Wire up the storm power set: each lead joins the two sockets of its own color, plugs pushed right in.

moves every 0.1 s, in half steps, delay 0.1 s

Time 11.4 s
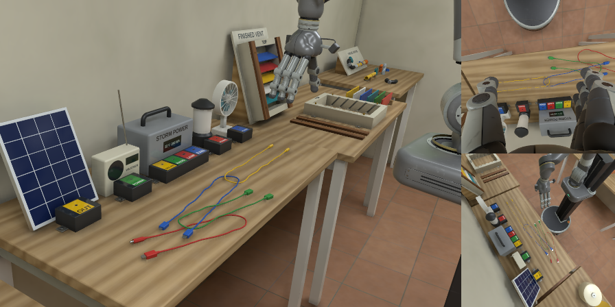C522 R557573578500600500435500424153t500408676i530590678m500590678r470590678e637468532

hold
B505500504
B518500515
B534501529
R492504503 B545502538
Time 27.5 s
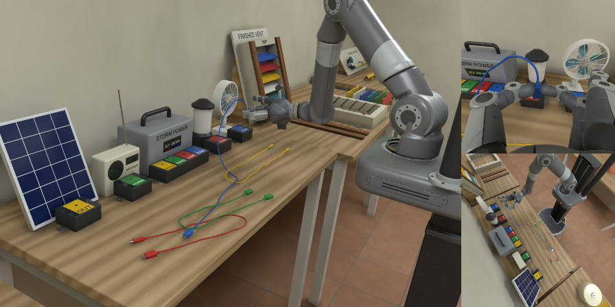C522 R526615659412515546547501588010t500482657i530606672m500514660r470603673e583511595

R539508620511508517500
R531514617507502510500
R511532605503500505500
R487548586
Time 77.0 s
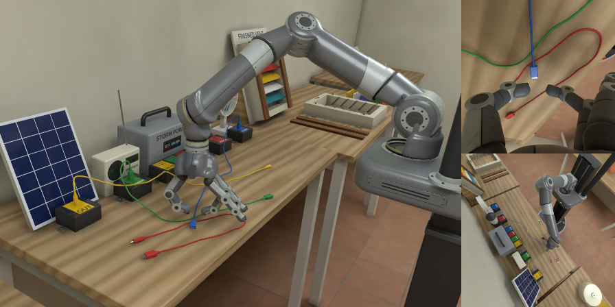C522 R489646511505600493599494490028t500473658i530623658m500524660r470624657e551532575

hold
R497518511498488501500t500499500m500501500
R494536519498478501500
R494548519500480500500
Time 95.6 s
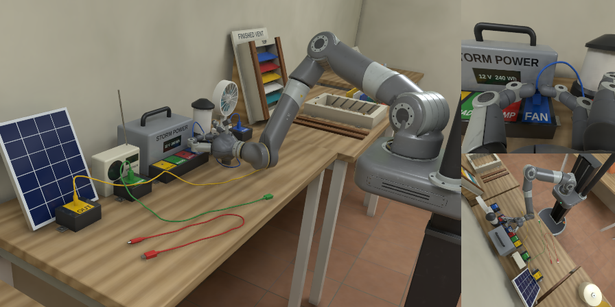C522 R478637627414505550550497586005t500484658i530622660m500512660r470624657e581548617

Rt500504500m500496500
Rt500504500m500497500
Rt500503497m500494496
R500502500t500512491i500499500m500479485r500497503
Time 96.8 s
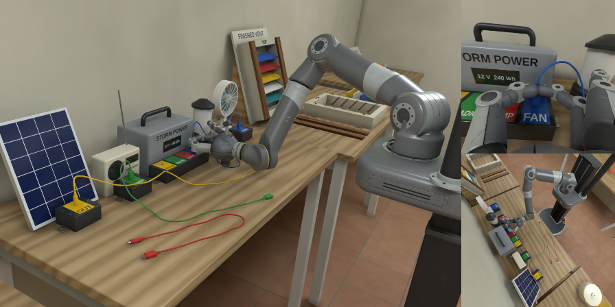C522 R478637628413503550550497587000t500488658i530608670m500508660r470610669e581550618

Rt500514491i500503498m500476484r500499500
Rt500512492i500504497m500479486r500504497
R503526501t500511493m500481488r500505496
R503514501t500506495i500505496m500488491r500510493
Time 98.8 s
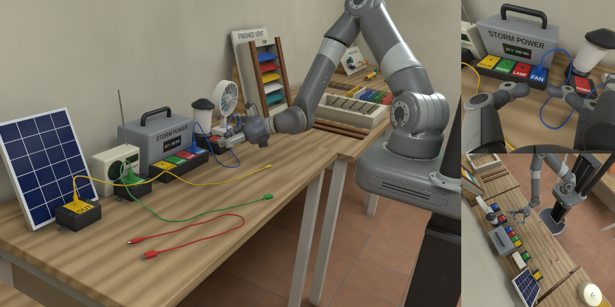C522 R505628615418548530530491595029t500473657i530625657m500525660r470623659e606504602

R522470507490480464500
R520470508492480464500
R521474509494478463500
R525478514496478463500
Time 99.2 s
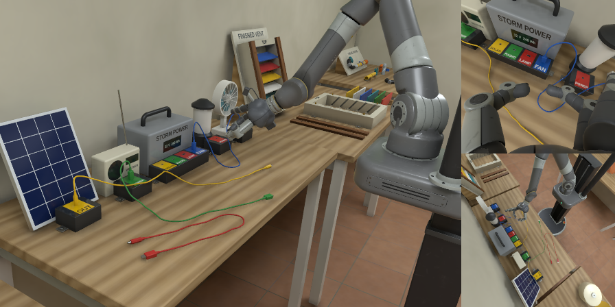C522 R509623615428567516515492599029t500473657i530625657m500525660r470623659e614495593

R527480517496478463500
R531482515499474460500e531510520
R535484515502468456500e497500499
R538488512502466453500e468494483
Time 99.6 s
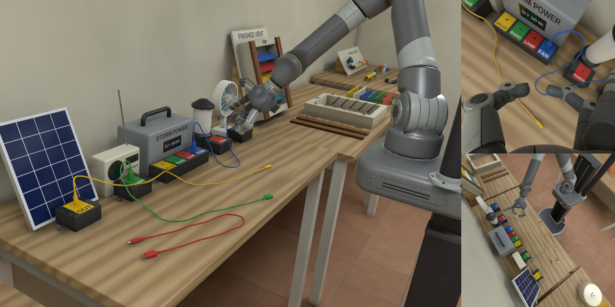C522 R516619618448585505496492600029t500473657i530625657m500525660r470623659e624495596

R541490512506462452500e457496482
R546496514511458453500e455498488
R551504516515458456500e459500490
R557518517518454461500e468502495
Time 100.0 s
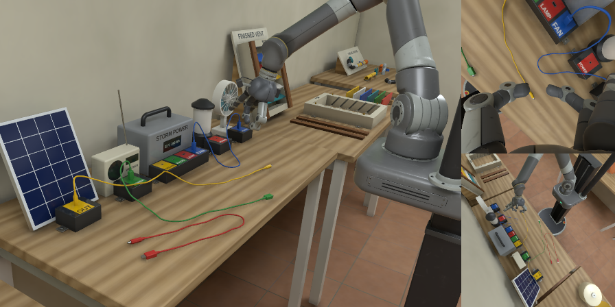C522 R528618621484599500461494592029t500473657i530625657m500525660r470623659e615494592

R561534517517450468500e478504498
R560556515514450479500e490510510
R550576514507454492500
R541582512502466499500
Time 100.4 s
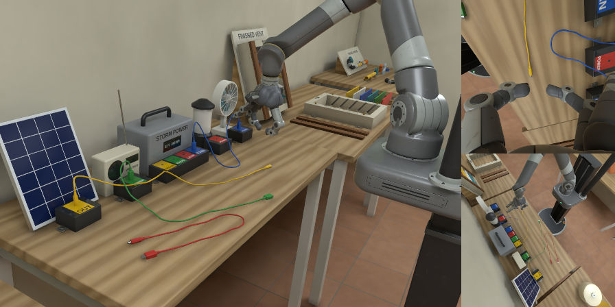C522 R541627625501600508430495571029t500473657i530625656m500525660r470623659e613496595

R532578508500482500500
R522564504502492499500
R514548501
R510530502500500500500
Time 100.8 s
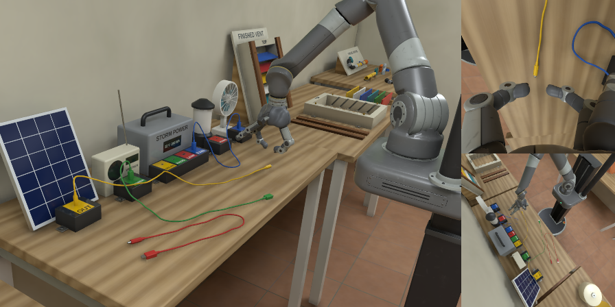C522 R547642626500600509421495561029t500473657i530625657m500525660r470623659e612501600

hold
hold
hold
R499502498t500502500m500499500r500502498
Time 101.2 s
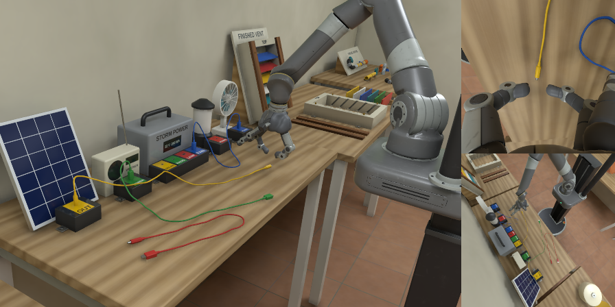C522 R549646627500600509421495561029t500473657i530625657m500525660r470623659e611502601

R489518492500502500500t500503500i500499501m500498499
R480534484t500506499i500496503m500493497r500499500e474522514
R479546482500502500500t500502500i500499501m500497499r500502498e468528517
R484548486t500505498i500496503m500492497r500500499e466528516
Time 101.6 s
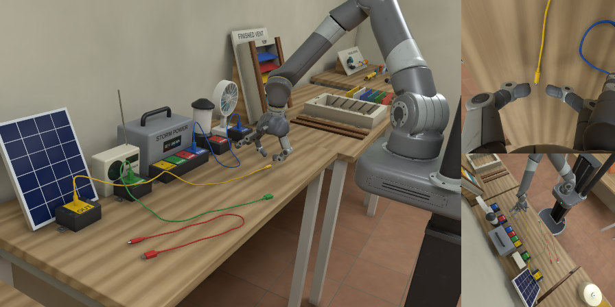C522 R546649625501600509422495562024t500475657i530624657m500523659r470621660e608505603

R492540493t500498501i500502498m500502502r500505496e473522512
R498528496m500503502e484514508
R500512500r500508493e495508503
Rr500505496
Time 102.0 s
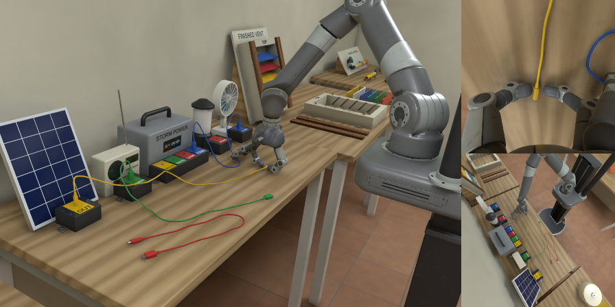C522 R544658623501600509422495562020t500477656i530623658m500520659r470620661e602510605

Rt500503502m500496501
hold
Rt500504502
R500506500m500495500
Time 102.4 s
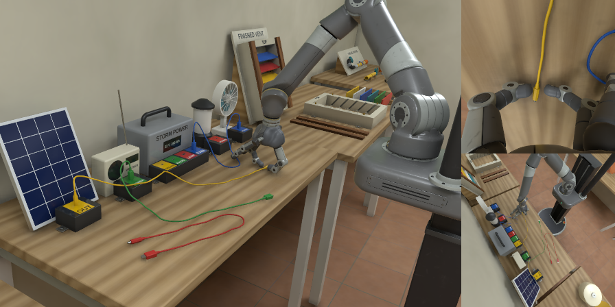C522 R544658623501600509422495562018t500479657i530624657m500520660r470625657e602510605

Rt500503501m500495500
Rm500495500
Rt500502501m500495500
Rt500503501m500495500
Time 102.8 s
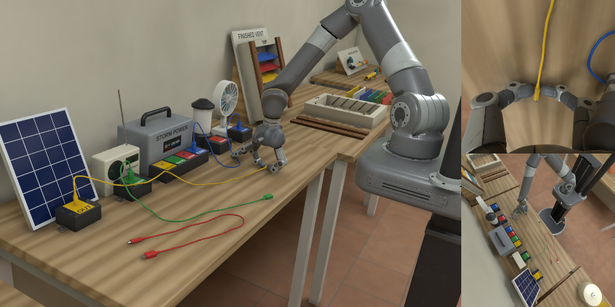C522 R544658623501600509422495562009t500482657i530624657m500514660r470625657e602510605

Rt500502499i500499501m500494497r500499501
Rt500511494i500495505m500481487r500495504
Rt500519487i500493506m500469475r500493506
Rt500521486i500493506m500467473r500493506
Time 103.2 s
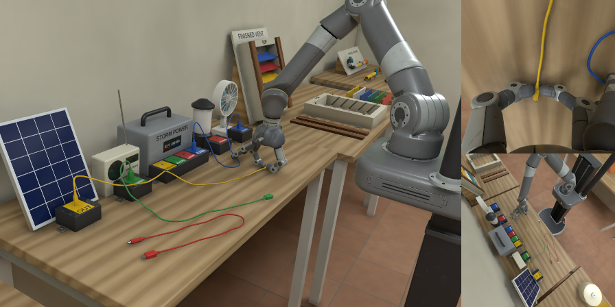C522 R544658623501600508422495563005t500483656i530624658m500511659r470624658e602510605

R499500503t500522486i500492506m500467474r500492506
R499494503i500492506m500466474r500492506
R500486500t500522486i500492506m500466473r500492506
R502478499t500523485i500492505m500465472r500492505
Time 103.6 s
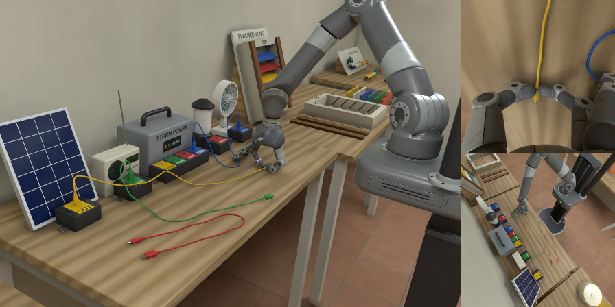C522 R544658623500600509422495562003t500485656i530616664m500510658r470614665e602510605

R500470500i500492505r500492505
R500466500i500492505m500464471r500492505
R500466500i500492505r500492505
R500470500
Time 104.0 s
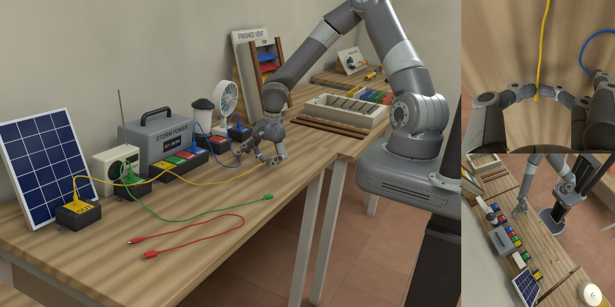C522 R544651623500600509422495562002t500485656i530605672m500510659r470604672e606505602

R500478500
hold
R500498500
hold
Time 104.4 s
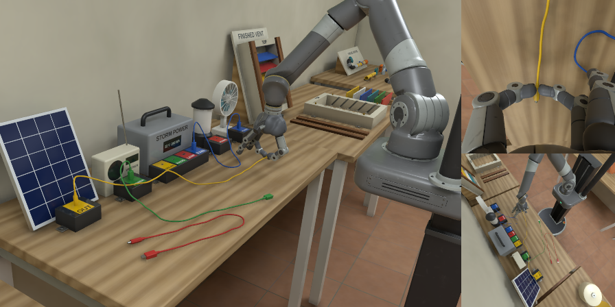C522 R544647623500600509422495562002t500485657i530600674m500510660r470599675e607504601

hold
hold
R494476497500502500500
R487446493500504500500
R481422490500512500500e519466467
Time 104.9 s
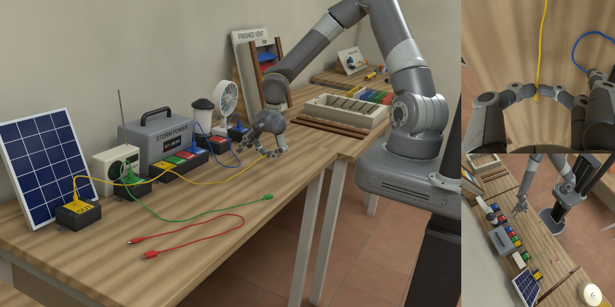C522 R543643622500600509423495563002t500485657i530600674m500510660r470599675e607503600

R476410485498522501500e520464462
R470402482494532506500e525464462
R462404480489538513500
R453424475484542525500
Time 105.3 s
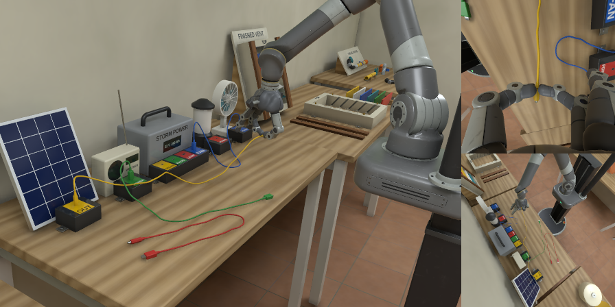C522 R536621618497600505439494579002t500485657i530600674m500510660r470599675e614493590

R443446469481544533500
R440470464481542537500
R439488462484540542500
R440500464488540545500
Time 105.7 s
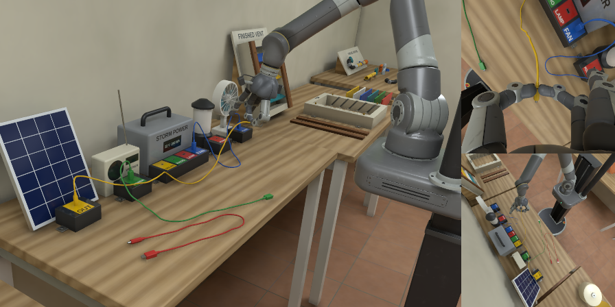C522 R524613611475597498465493593002t500485657i530600674m500510660r470599675e618490587

R443504465491540548500
R447504465495536546500
R451504467498532544500
R454506470502528542500
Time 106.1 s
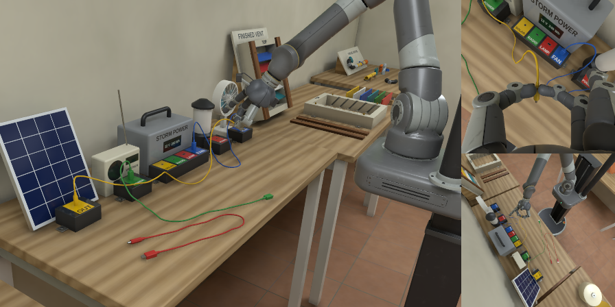C522 R510613603442581506498491600002t500485657i530600674m500510660r470599675e619488583

R457506471504526541500
R457504471505524538500
R458504472508524536500
R458504472510522536500
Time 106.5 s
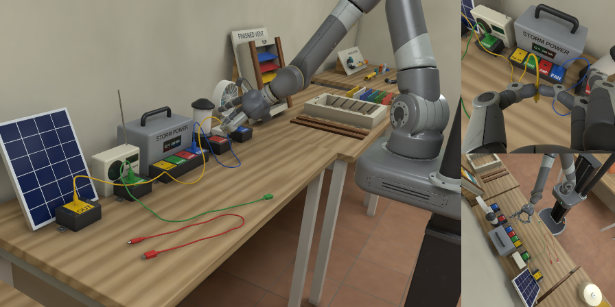C522 R500613597424562521519490598002t500485657i530600675m500510660r470599675e608489580

R460506472511522533500e422536515
R458508472512520532500e406544507
R454506468515520533500e390552497
R451506467515520533500e382562488
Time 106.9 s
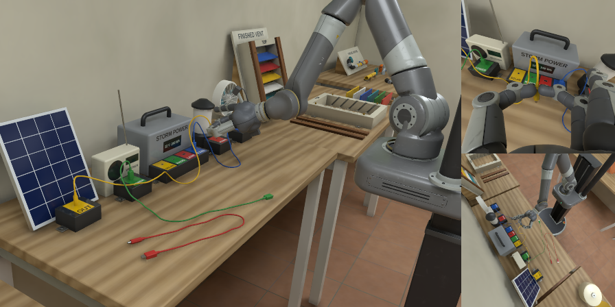C522 R490614592416540538536489592002t500485657i530600675m500510660r470599675e589497581

R440510464518516534500e379580490
R426514460521514534500
R417524463520510533500
R414540475515504524500
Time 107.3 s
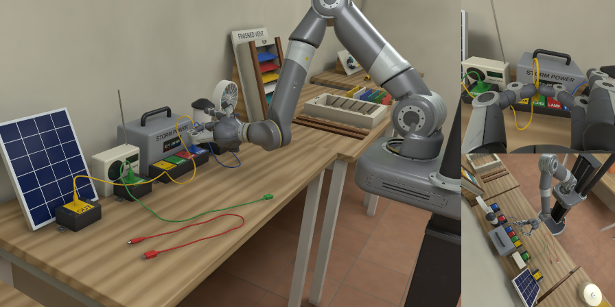C522 R475616584414514550549488587002t500485657i530600675m500510660r470599675e564517580

R419552493508502516500
R434556508505500509500
R449554516
R466544516
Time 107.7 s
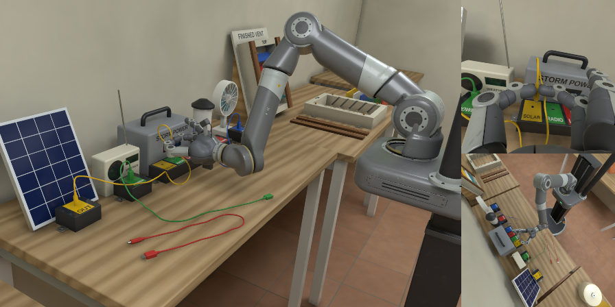C522 R461625585414505551551488585002t500485657i530600675m500510660r470599675e554532580

R478532514
R490518507
hold
hold
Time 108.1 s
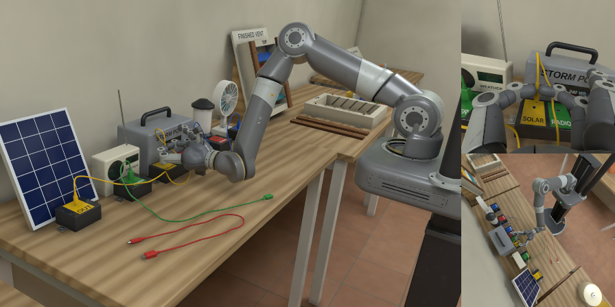C522 R457631587414505551550488586002t500485657i530600675m500510660r470599675e551540580

hold
R495516503
R491530505
R489534506501500502500
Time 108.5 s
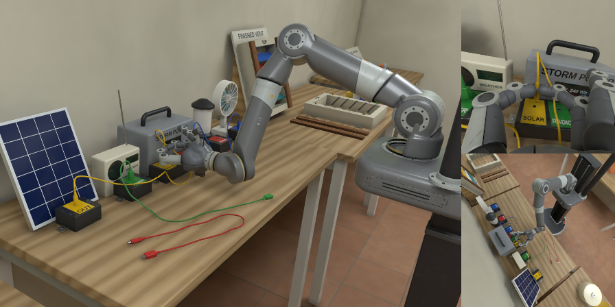C522 R456634587414505551550488586002t500485657i530600675m500510660r470599675e550542581

R489528506t500524484r500500499
R491516505
R493508504
R498506501m500463469r500496501
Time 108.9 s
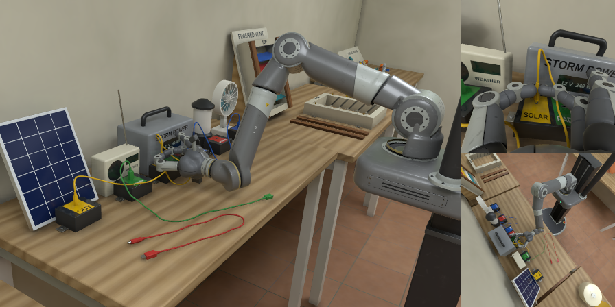C522 R454638588414504551550488586002t500485657i530600675m500511660r470599674e548547581

R502506499
hold
hold
R501508502
R501514502
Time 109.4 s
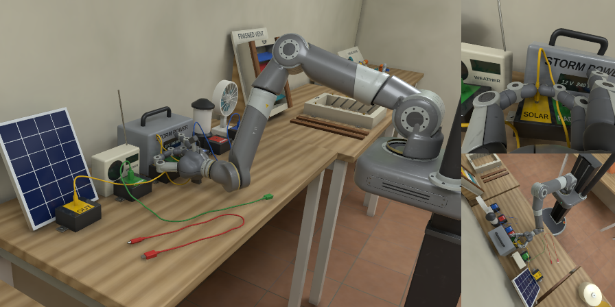C522 R454639588414504551550488586002t500485657i530600675m500511660r470595676e548548581

R501518502
R501520502
R501522502499500498500
R501524502
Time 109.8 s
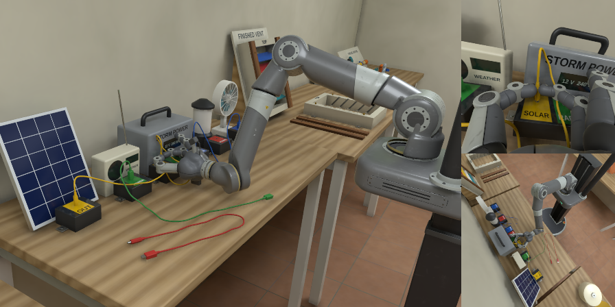C522 R454640588414503551550487586002t500485657i530600675m500511660r470595676e548549581

hold
hold
R501514502t500522485i500502499m500465472r500503499
R500504500t500512493i500511493m500480486r500514493
